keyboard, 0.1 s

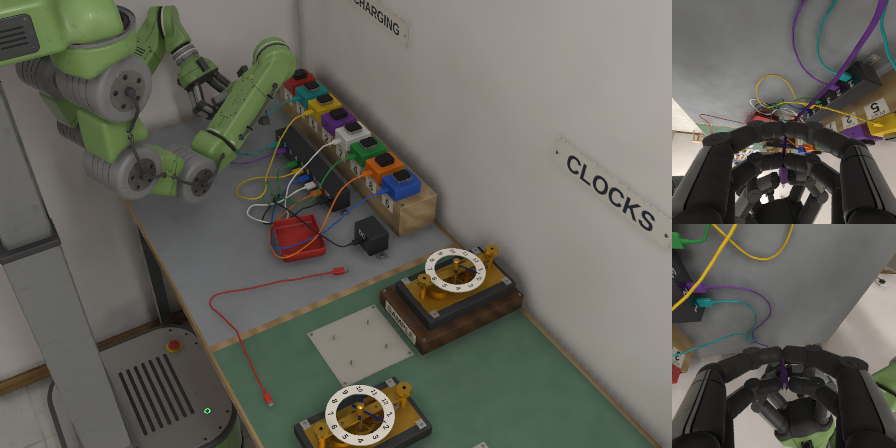R -253 979 1455, -48 78 40, -78 -18 -60, 0, tips 18 -8 131, 18 6 131, -18 11 131, -18 -11 130. L -275 998 1481, 54 71 -46, 65 0 76, 0, tips 19 6 132, 18 -5 133, -18 -8 131, -18 8 131. Base. Camera 1966, 0 68 74, 100 1 0

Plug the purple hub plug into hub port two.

R> k1 e1 j1 thumb 0 -2 -2 index 0 -1 -2 middle 0 -3 -1 ring 0 4 -1
